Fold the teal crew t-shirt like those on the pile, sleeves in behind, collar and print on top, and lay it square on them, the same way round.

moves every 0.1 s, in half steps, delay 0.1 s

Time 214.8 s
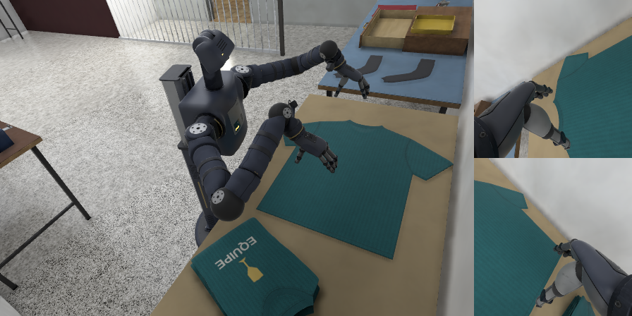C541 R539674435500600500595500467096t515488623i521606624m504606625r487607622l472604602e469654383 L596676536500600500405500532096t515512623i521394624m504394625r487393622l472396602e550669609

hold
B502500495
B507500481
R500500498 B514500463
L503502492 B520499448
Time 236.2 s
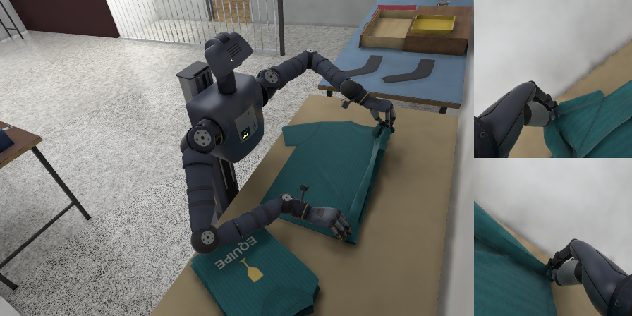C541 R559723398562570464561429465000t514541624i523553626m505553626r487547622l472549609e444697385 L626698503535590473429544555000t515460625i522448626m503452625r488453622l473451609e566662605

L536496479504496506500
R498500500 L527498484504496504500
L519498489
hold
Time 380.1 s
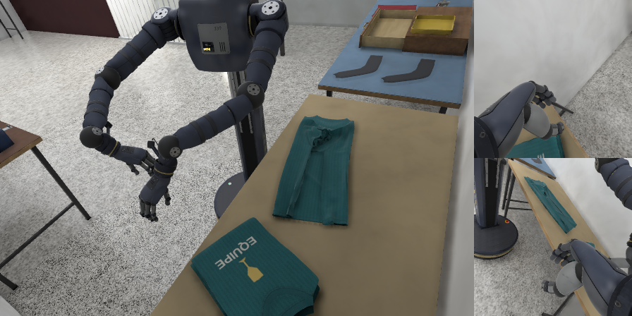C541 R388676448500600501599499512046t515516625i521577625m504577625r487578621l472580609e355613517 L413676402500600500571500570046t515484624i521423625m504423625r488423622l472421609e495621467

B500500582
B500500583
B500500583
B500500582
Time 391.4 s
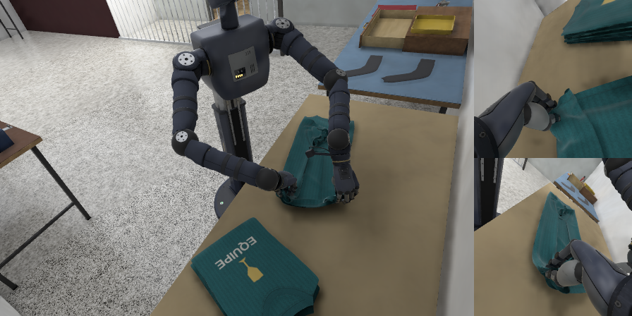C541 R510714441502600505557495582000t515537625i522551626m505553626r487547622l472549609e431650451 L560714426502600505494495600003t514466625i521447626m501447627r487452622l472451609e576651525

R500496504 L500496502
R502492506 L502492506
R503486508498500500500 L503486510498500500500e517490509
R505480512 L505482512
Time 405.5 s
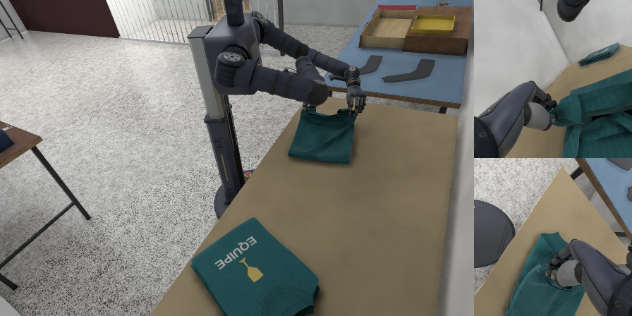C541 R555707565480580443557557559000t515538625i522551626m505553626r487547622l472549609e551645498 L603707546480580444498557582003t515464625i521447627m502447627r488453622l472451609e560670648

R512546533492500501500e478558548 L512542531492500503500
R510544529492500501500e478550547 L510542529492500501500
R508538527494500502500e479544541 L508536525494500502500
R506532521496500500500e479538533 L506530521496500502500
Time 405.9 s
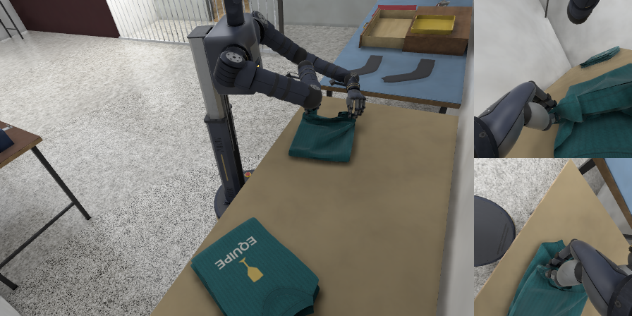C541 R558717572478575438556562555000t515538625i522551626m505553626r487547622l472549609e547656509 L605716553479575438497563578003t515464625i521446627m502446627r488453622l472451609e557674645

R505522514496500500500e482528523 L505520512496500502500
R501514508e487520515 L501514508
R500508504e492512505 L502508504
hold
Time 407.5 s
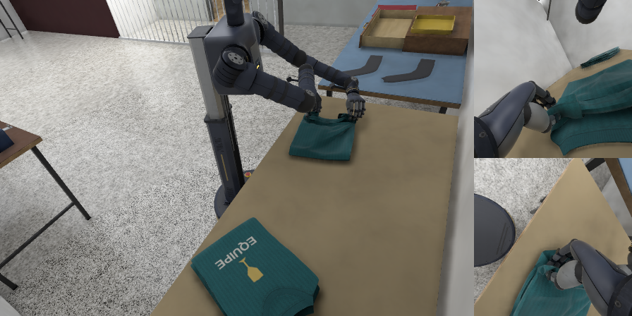C541 R559723576478573436556564553007t515537623i521558626m504560625r487560622l471563610e543663515 L607721556478573436496565576010t515465624i520441626m504439626r487440623l471437610e557676643

Rt500494500i500505499m500503500r500506500l501503500 Lt500506500i500495499m500496500l501496499
Rt500499500i500499499 Lt500501500i500501499m500500501
Rt500502501i500501501m500500501 Lt500498500i500503500m500502500
R500500502t501510499i500498500m500499500r500498500l500497500 L500500502
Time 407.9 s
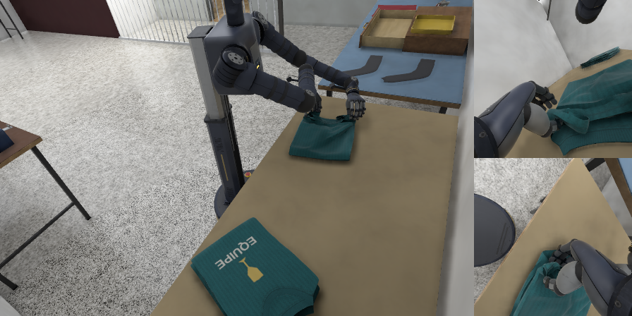C541 R559723576478573436556564553030t515524624i521569625m504569625r487569622l473571610e543663515 L607721556478573436496565576031t515476624i521430625m504431626r487431622l473429609e557676643

Rt502519496i500493499m500496499r500497500 Lt500499500
R502500502502500500500t502521494i500490498m500494498r500496500l500497500 L500500504
R502498504504500498500t501510497i500494499m500496499r500497500l500497500 L502500504504500498500
R502498506506500496500t499499501i500499500r500496500l500497500 L502498504508500497500
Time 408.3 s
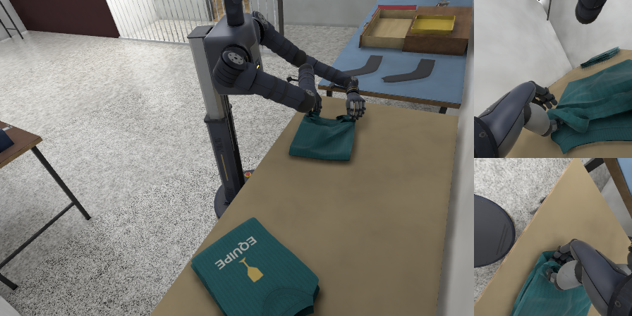C541 R559723576478574436556563554006t517543620i521563624m504565624r487565622l472567610e543663515 L607721557478574436496565576028t515475624i521432625m504432625r487431622l473429609e557676643

R501500508510500497500t499494503i500501501l500497500 L504498506510500497500
R503500508514500497500t499493503i500502501m500500501 L503500510512500495500
R505500510516500495500r500498500l500497500 L505498512517500493500
R507500515519500493500m500499501r500498500 L507498515521500494500
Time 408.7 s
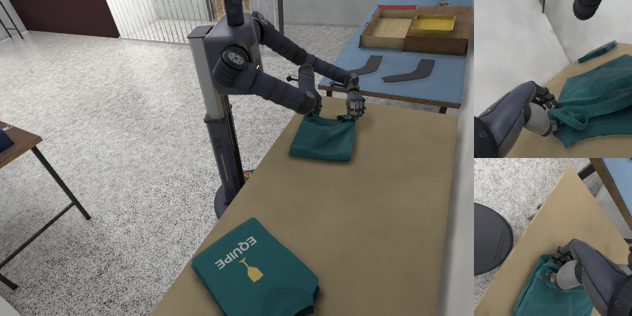C541 R559723578479579442557558558011t516538623i521564625m504564624r487562622l472564610e542664513 L607721558480578441498559580028t515475624i521432625m504432625r487431622l473429609e557674646

R507500517521500492500t500498500r500498500 L507500517521500494500
R505500516523500492500l500499500 L507500519521500494500
R505500516523500492500t500498501r500499500 L507500519523500492500
R507500519523500494500 L507500519523500492500
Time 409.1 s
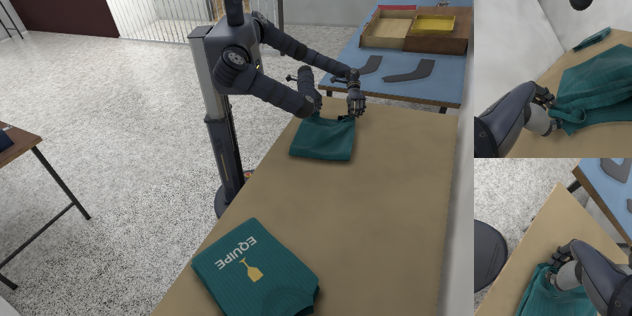C541 R561723582485589456560544567014t515534623i521564625m504563625r487560622l472562610e541666509 L609722563485588456500545589028t515475624i521432625m504432625r487431622l473429609e559670650

R508498521523500494500 L507498519521500494500
R508500521521500494500l500499500 L508498521519500493500e515472517
R506500521517500493500t500493500i500503500m500505500r500509500l500508500 L508496521517500493500
R509496519515500493500t500492500i500504500 L508496521516500495500
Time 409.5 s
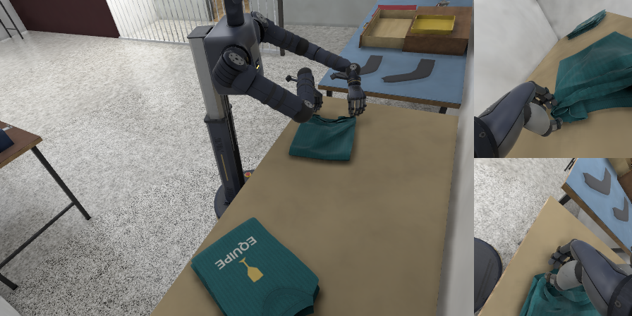C541 R563723588489595470562530573016t515533624i521564625m504563625r487560622l472561610e539668505 L611722568490595470502531595028t515475624i521432625m504432625r487431622l473429609e562664654

R509492519514500495500l500508500 L507494519514500495500
R507490517512500497500r500503500 L507488519510500497500
R505484514510500497500 L505484514510500497500
R503478512508500497500 L505478512510500497500
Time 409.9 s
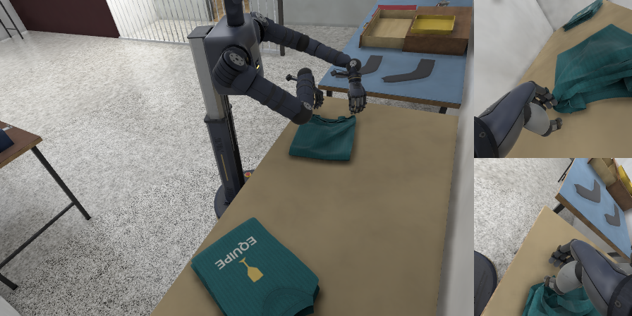C541 R565722592493598479563520575028t515526624i521568625m504568625r487569622l472570610e538670504 L613720572493598479503521598028t515475624i521432625m504432625r487431622l473429609e564660657

R503474510508500497500 L503472510508502497500
R502470506508500497500e507490490 L502468506508502499500
R502468502508500497500 L500468502508500499500
R500472500506500498500 L500472500506500498500
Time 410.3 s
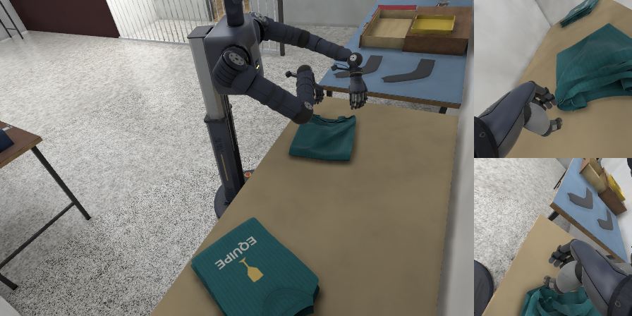C541 R566716594495599486563514576028t515525624i521568625m504568625r487569622l472570610e538669503 L614714574495599486504514599028t515475624i521432625m504432625r487431622l473429609e565656659

R500478500504500500500 L500480500504500498500
R500488500502500500500 L500488498
L500496500
hold
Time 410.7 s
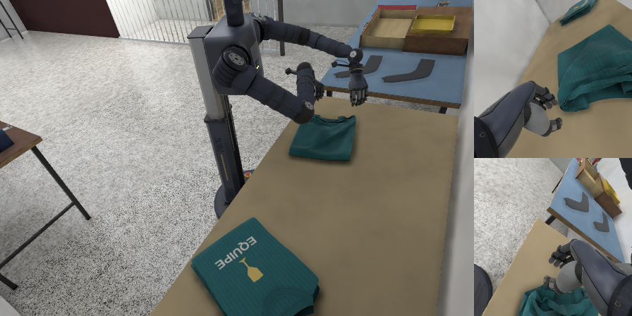C541 R566712594496599488563512577028t515525624i521568625m504568625r487569622l472570610e539668501 L614710574496599488504512599028t515475624i521432625m504432625r487431622l473429609e566653660

hold
R499500490
R500498480498500500500
R499494464494498502500
R500494450492498503500
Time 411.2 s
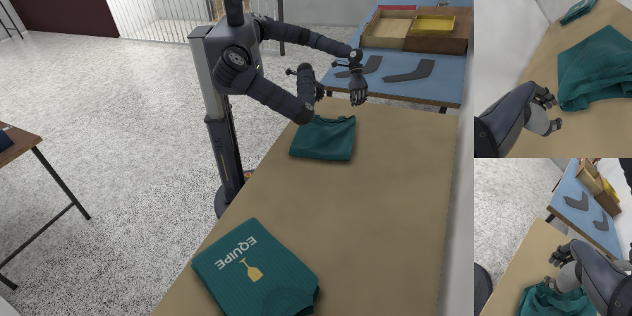C541 R566712591496599487563512577028t515525624i521568625m504568625r487569622l472570610e539668500 L614710574496599488504512599028t515475624i521432625m504432625r487431622l473429609e566653660

R498496442490498505500
R497496438488498505500
R495498437488496505500
R493500437488496505500
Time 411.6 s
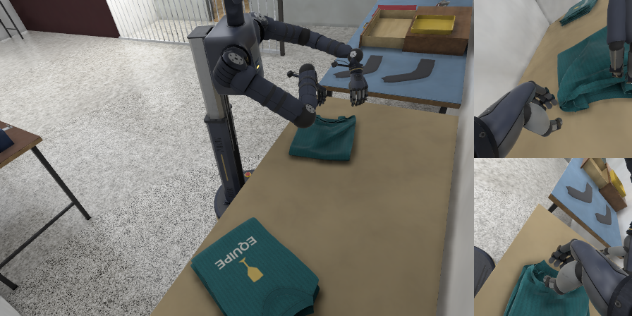C541 R565711578493598479561521576028t515525624i521568625m504568625r487569622l472570610e539665492 L614711574496599488504512599028t515475624i521432625m504432625r487431622l473429609e566653660

R491502433488496505500e495480456
R489506431485496507500
R487514433485496507500
R488522441487496507500
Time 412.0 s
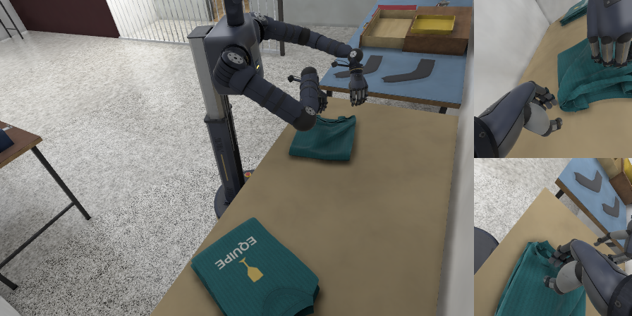C541 R563712563490595470558531576028t515525624i521568625m504568625r487569622l472570610e537661482 L614710574496599488504512599028t515475624i521432625m504432625r487431622l473429609e566653660

R493532461492498505500
R497536484
R500534500
R502528506
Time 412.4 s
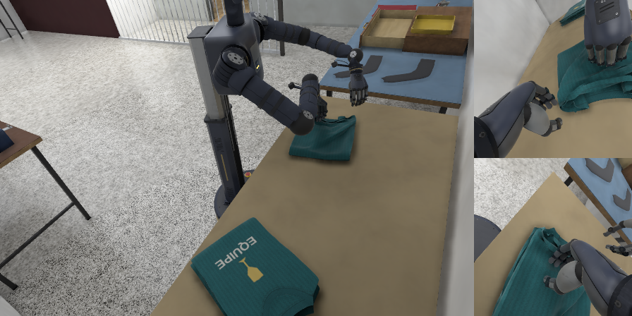C541 R561717556487593465556536575028t515525624i521568625m504568625r487569622l472570610e534662477 L614711574496599488504512599028t515475624i521432625m504432625r487431622l473429609e566653660

R503520512
R507512517
R506506521
R506502523
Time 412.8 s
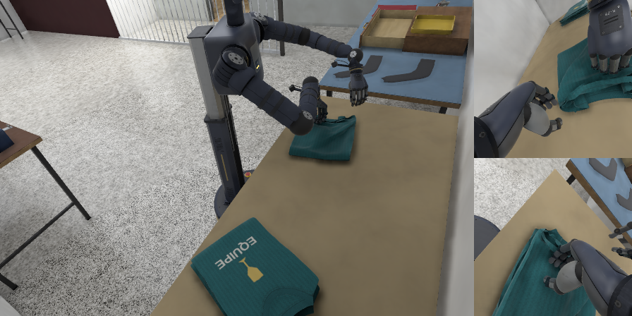C541 R563722559487593465556536575028t515525624i521568625m504568625r487569622l472570610e534664480 L614711574496599488504512599028t515475624i521432625m504432625r487431622l473429609e566653660

R508500525
R510502525
R510502527i500500501
R510500527
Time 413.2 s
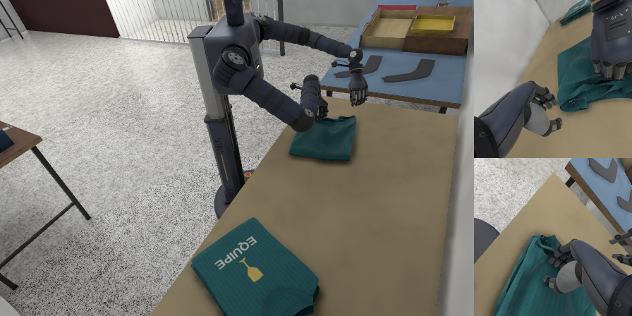C541 R564723564487593465556536575028t515525624i521568625m504568625r487569622l472570610e536665485 L614711574496599488504512599028t515475624i521432625m504432625r487431622l473429609e566653660

R510500529
R512502529
R512502529
R510502529
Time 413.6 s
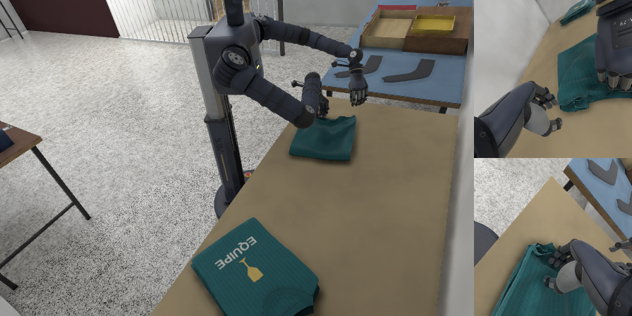C541 R567723570487593465556536575028t515525624i521568626m504568625r487569622l472570610e538665491 L614711574496599488504512599028t515475624i521432625m504432625r487431622l473429609e566653660

R510502529
R510500527e512492529
R510498527
R510498525
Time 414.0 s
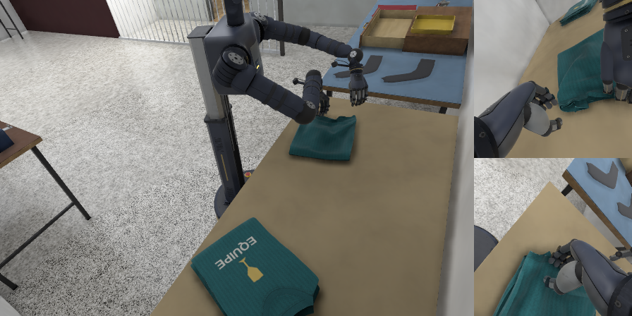C541 R569723576487593465556536575028t515525624i521568626m504568625r487569622l472570610e540665497 L614710574496599488504512599028t515475624i521432625m504432625r487431622l473429609e566653660

R510494525
R508486523
R507476517
R505466512
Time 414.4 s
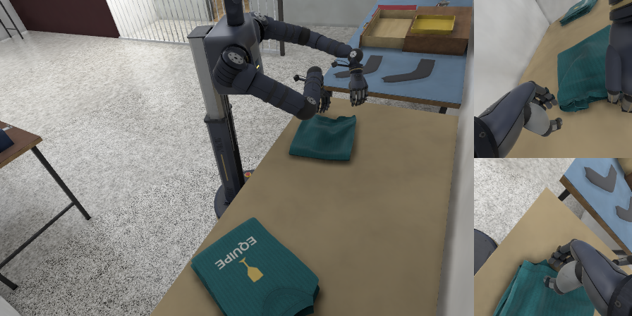C541 R571721582487593465556536575028t515525624i521568626m504568625r487569622l472570610e542664503 L614711574496599488504512599028t515475624i521432625m504432625r487431622l473429609e566653660

R503458508
R500454502
R498456496
R497466492
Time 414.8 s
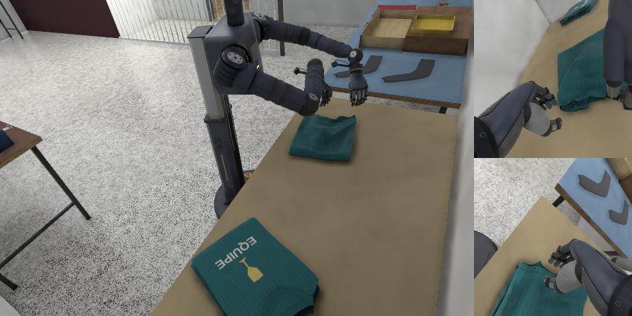C541 R572712583488593465556536575028t515525624i521568626m504568625r487569622l472570610e544661504 L614711574496599488504512599028t515475624i521432625m504432625r487431622l473429609e566653660

R498480494
hold
hold
hold
R500500500500502500500t500492500i500508499m500508500r500508500l500508500 Lt500508500i500492500m500492500r500492500l500492500
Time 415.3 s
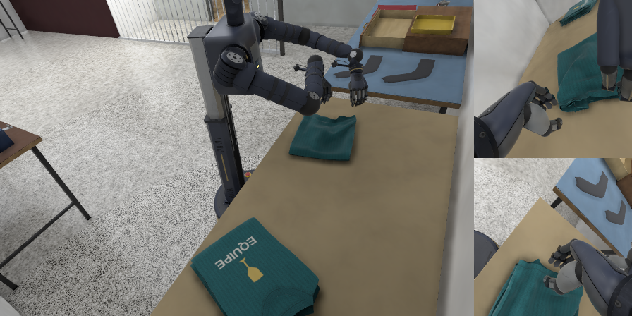C541 R572709582487593465556536575028t515525624i521568626m504568625r487569622l472570610e545659503 L614711574496599488504512599028t515475624i521432625m504432625r487431622l473429609e566653660

R500498498500506500500 L502498502502498500500
R500496494502510498500 L504496504502496500500
R503494492504514498500 L504496506500496500500
R505494490504518500500 L503496508500494500500
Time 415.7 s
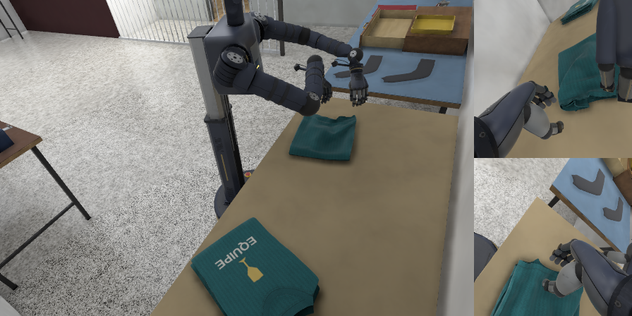C541 R572708581486593467560535572043t515518624i521576625m504576625r487577622l472578610e545659502 L614710575496599489502511599043t515482624i521424625m504424625r487424622l473422609e566652660

R505492490506522500500 L505496508502494502500
R507490488506528498500 L509494511502492502500
R507490486506532496500 L509494511502490502500
R507490486508532497500 L509492513502490502500
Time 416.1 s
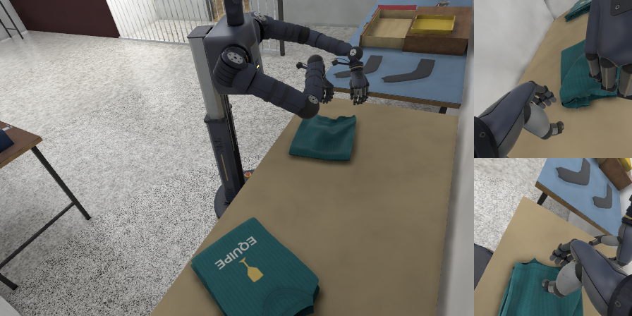C541 R573706579481595474573531561044t515517624i521576625m504576625r487577622l472578610e543661500 L616709577495599490497510599044t515483624i521424625m504424625r487423622l473421609e566652661

R507490486508534497500 L511492515502490502500
R509488485506536496500e495504488 L511492515502490502500
R507490486506534496500e495504490 L511494515502490502500
R509492487506534496500e493508491 L511492515502490502500
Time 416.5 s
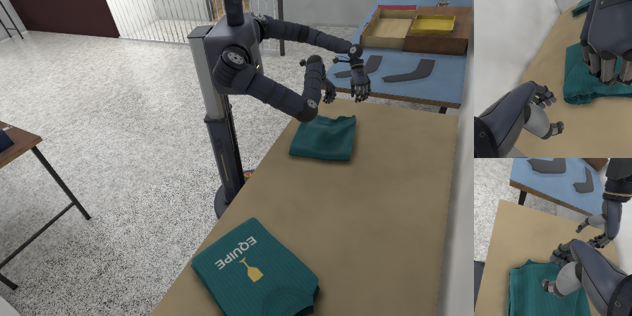C541 R575704576479596485587526542044t515517624i521576625m504576625r487577622l472578610e542663497 L618708580494599491489509599044t515483624i521424625m504424625r487423622l473421609e565650663

R509492489506536494500e490512493 L511492515504490502500
R509492489506536494500e492512497 L511492515504490502500
R509494489506534494500e492512499 L511494515502490502500
R509496491506534494500e492512501 L511494515502490502500
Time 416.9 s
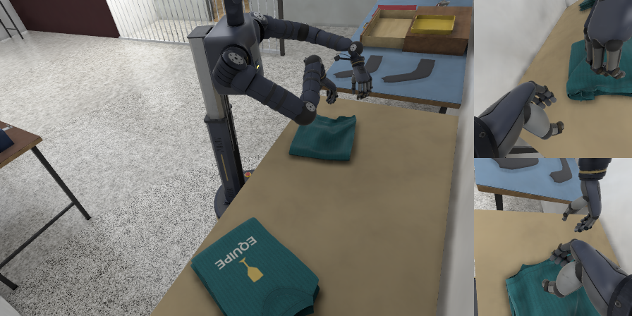C541 R577702574479598496596521518044t515517624i521576625m504576625r487577622l472578610e540665495 L620706584493599492481506598044t515483624i521424625m504424625r487423622l473421609e565649665

R509496491505536492500 L511492515502490502500
R509494493505536492500 L509492515502490502500
R509496493505534492500 L511492515502490502500
R509498493503534492500 L511492515502488502500
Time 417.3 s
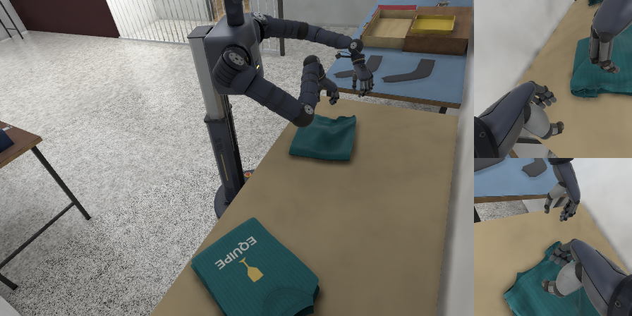C541 R579701573485599505599516493044t515517624i521576625m504576625r487577622l472578610e538667496 L623705587492599493474505596044t515483624i521424625m504424625r487423622l473421609e565647666

R509496493503534492500 L511494515502488502500
R509496493503534492500 L511494515502490502500
R510498495503534492500 L511492515502490502500
R510498495503536490500 L511492515502490504500
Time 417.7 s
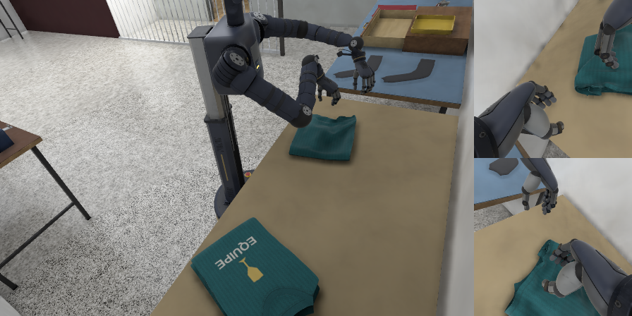C541 R581701571492599510594510468044t515517624i521576625m504576625r487577622l472578610e537670499 L625703590491599493466503594044t515483624i521424625m504424625r487423622l473421609e564646667

R508498495501536490500e501502518 L509494513502490504500
R508498495501532492500e511490517 L509494513500490502500
R510498495501530492500e517482513 L509494513500490502500
R508500497498528494500e517480513 L509494513502492502500
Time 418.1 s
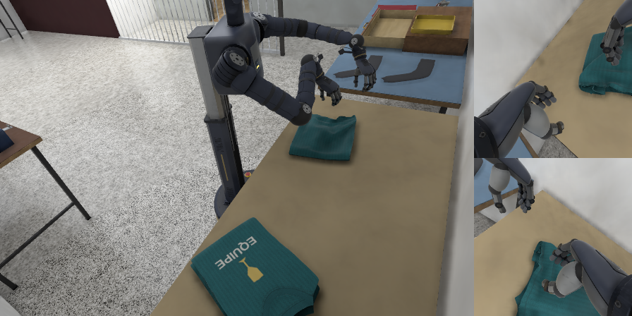C541 R583700570501599512585505448044t515517624i521576625m504576625r487577622l472578610e537670503 L627702593489599493460502592044t515483624i521424625m504424625r487423622l473421609e564645668

R508498499498524494500e517478513 L509494511502494502500
R506500498500520496500e515482509 L507496509500494502500
R504498498500516496500 L506496506500494500500
R502500498498512496500e510490507 L504496504
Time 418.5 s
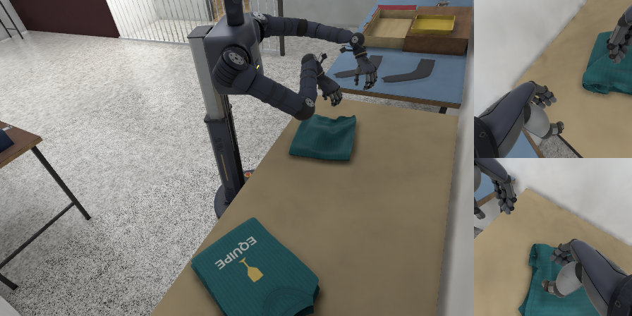C541 R586700570508599511573501432044t515517624i521576625m504576625r487577622l472578610e540666505 L629701595488599493454501589044t515483624i521424625m504424625r487423622l473421609e564644669

R502500500498508498500 L502498504500498500500e502490502
R502500500500504500500 L500500502
R500500500
hold
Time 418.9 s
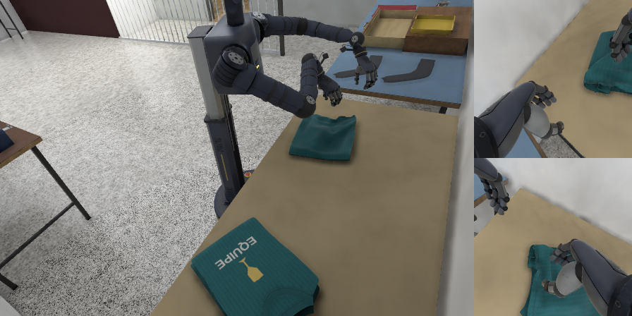C541 R586700570510599510569500428044t515517624i521576625m504576625r487577622l472578610e542665507 L629700596488599493453501588044t515483624i521424625m504424625r487423622l473421609e564642670

hold
B500500498
B500500492
B500500483
B500500474
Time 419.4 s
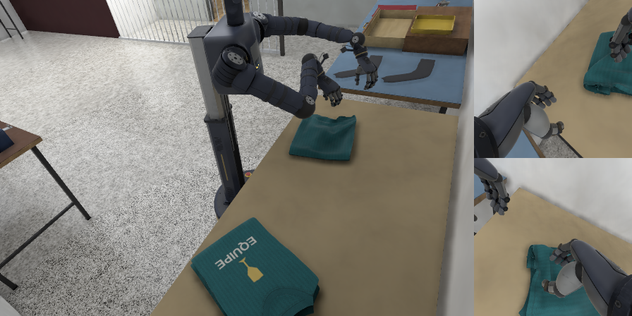C541 R586700568510599509569500427044t515517624i521576625m504576625r487577622l472578610e541665506 L630701594488599493454501589044t515483624i521424625m504424625r487423622l473421609e565642669

R500500496 L500498496 B500500465
B500500457
B500500450
R498500498 L500500498 B500500443
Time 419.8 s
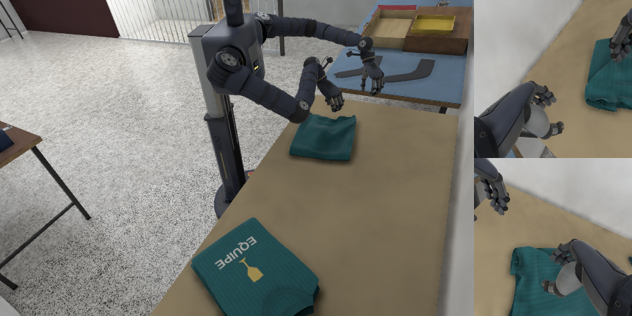C541 R585700555511599508560500420044t515517624i521576625m504576625r487577622l472578610e534665499 L631700576487599494464501593044t515483624i521424625m504424625r487423622l473421609e574642659

B500500437
L498500496 B500500431
L498500498502500500500 B500500427
L498498498 B500500423
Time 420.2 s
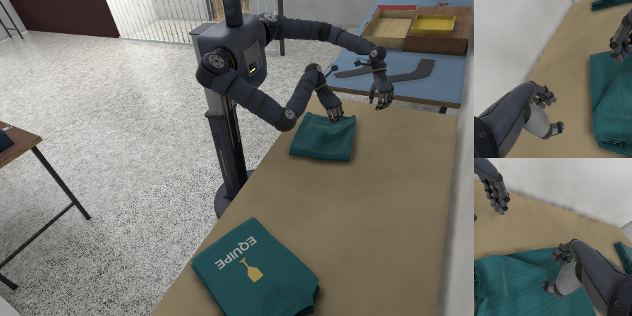C541 R580700533512599506543500410044t515517624i521576625m504576625r487577622l472578610e520665489 L629701544486599497483500599044t515483624i521424625m504424625r487423622l473421609e589643638

B500500420
R498498498 B500500418
L498500500 B500500417
B500500417
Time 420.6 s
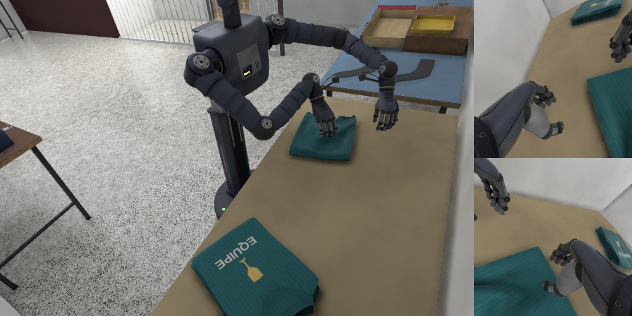C541 R567700508513599503520500402044t515517624i521576625m504576625r487577622l472578610e499665480 L618700507486599501507500600044t515483624i521424625m504424625r487423622l473421609e601642608

R500500500 B500500418
B500500420
B500500423
B500500428
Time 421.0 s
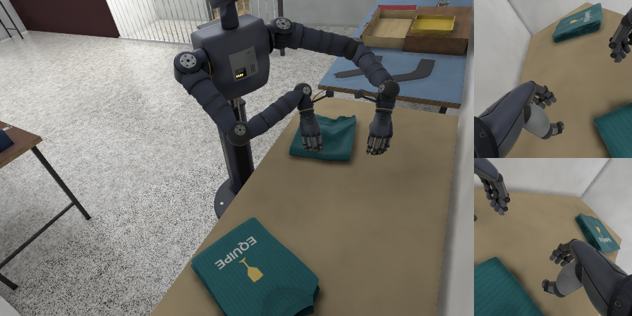C541 R552700489514599500499500400044t515517624i521576625m504576625r487577622l472578610e476665475 L601701477487599504529500596044t515483624i521424625m504424625r487423622l473421609e607642575

B500500433
R500500502 B500500438
B500500444
L502500502 B500500451
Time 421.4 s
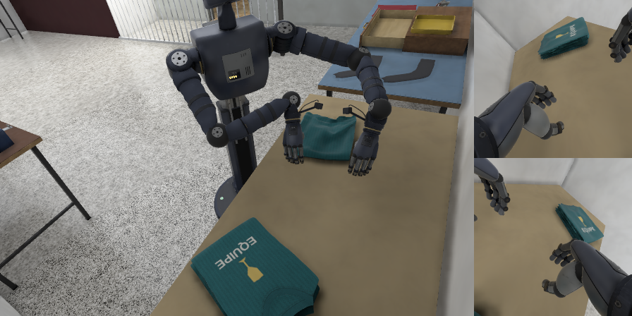C541 R531700473514599497477500403044t515517624i521576625m504576625r487577622l472578610e456665477 L576700450488599507549500587044t515483624i521424625m504424625r487423622l473421609e605642547

B500500459
R502498502 B500500467
L502498502 B500500476
B500500485
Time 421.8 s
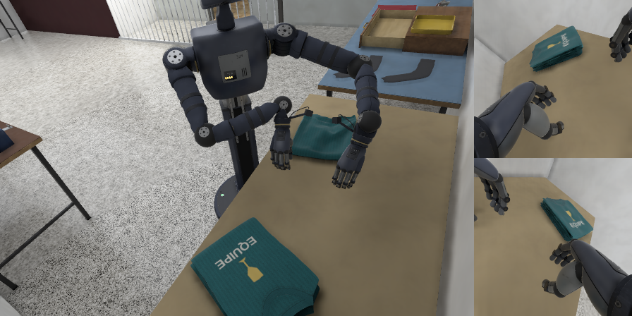C541 R519700467513599495465500406044t515517624i521576625m504576625r487577622l472578610e444665479 L562701439489599508559500581044t515483624i521424625m504424625r487423622l473421609e601642530

R502500500 L502500502
L502500502 B492500508
B478499525
R501498508 B463499543
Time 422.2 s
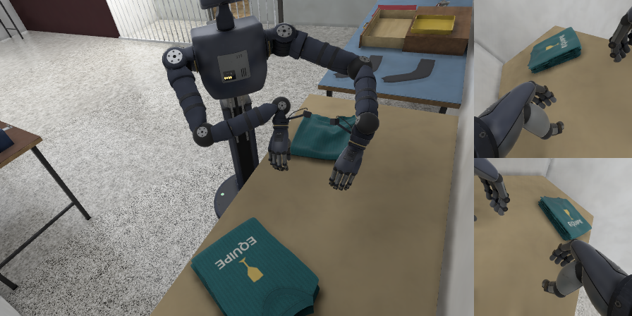C541 R519701468513599496465501406044t515517624i521576625m504576625r487577622l472578610e443665481 L561701440489599509559499580044t515483624i521424625m504424625r487423622l473421609e600642529

L503492516 B452498554
R499494518 B447497560
B449497559
B457498548
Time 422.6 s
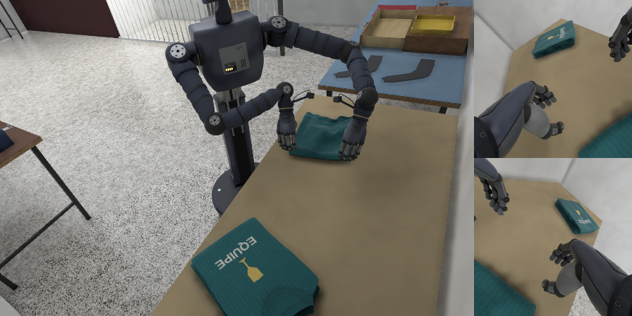C541 R531700499514599497481500402044t515517624i521576625m504576625r487577622l472578610e452665496 L577700479488599506545500589044t515483624i521424625m504424625r487423622l473421609e600642568

B470499532
L499506486 B486499514
R499502490 L499504488
hold
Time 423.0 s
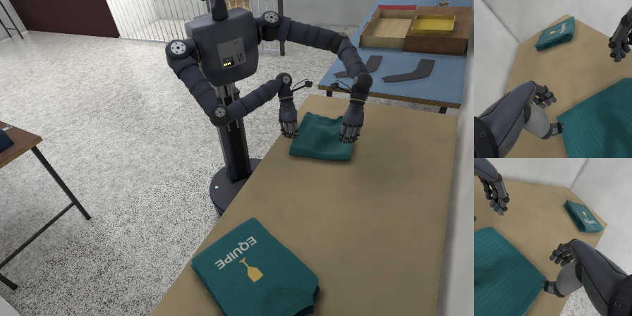C541 R533700514514599498489500401044t515517624i521576625m504576625r487577622l472578610e457665508 L581700498487599505538500593044t515483624i521424625m504424625r487423622l473421609e597642595

hold
R500500502
hold
R500500502
